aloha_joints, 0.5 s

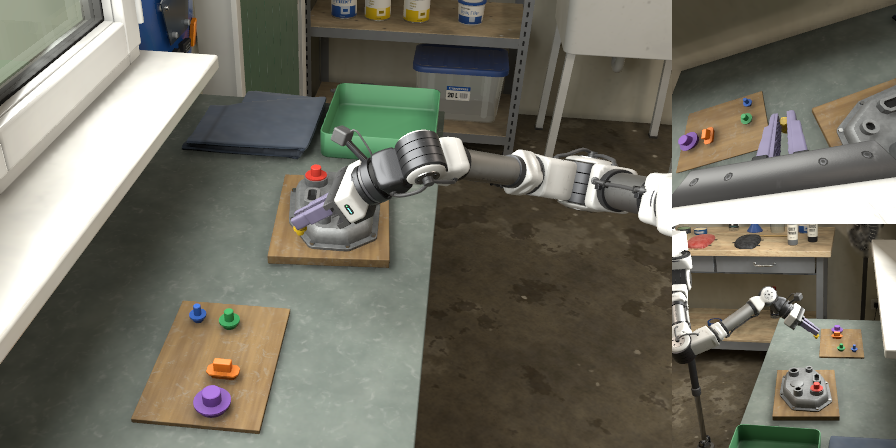R joints 59 65 -78 122 -142 71 42, 825 46 149, 79 20 -58, 24 -97 0, 10. Torso joints 577. Base. Camera 327 957 821, 36 -75 -55, -90 -44 1
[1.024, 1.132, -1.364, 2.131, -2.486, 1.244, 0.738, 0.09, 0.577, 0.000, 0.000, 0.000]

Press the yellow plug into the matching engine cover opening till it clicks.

[1.285, 1.069, -1.394, 2.194, -2.514, 1.253, 0.706, 0.00, 0.576, 0.000, 0.000, 0.000]
